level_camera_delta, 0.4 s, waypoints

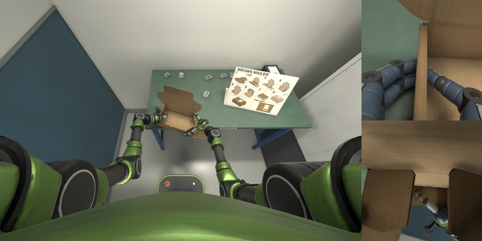R 59 877 443, -78 51 37, -33 16 -93, 126, tips 0 -89 137, 12 94 134, -12 94 134. L -140 882 541, 28 62 74, 93 1 -37, 3, tips 0 9 141, 12 -12 145, -12 -11 145. Base. Head 0 62. Camera 913, 0 88 47, 100 0 0

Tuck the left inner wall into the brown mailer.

R500500501500500500499t500501501i500501500m500499500 L500512499504500499497t500482490i500519491m500518491 B500500500
